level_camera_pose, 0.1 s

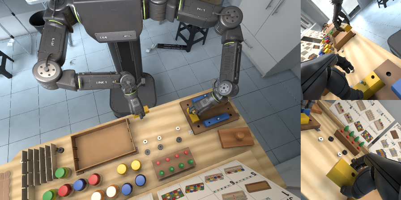R -62 765 306, 0 100 0, 41 0 -91, 32, tips 13 17 105, 20 61 106, 6 61 105, -9 35 47, -18 35 43. L 234 771 321, 1 100 0, 94 -1 33, 50, tips 13 -8 105, 20 -71 105, 5 -70 106, -8 -34 55, -18 -33 50. Base. Camera 845, -1 90 44, 100 1 0
R484691326500600500541500409032t500500500i500500500m500500500r500500500l500500500 L558693330501600500594499533050t500500500i500500500m500500500r500500500l500500500 B500500500

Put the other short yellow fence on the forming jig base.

R484691327500600500541500409017t502520495i499490498m500490497 L558693330501600500594499533051 B500501504
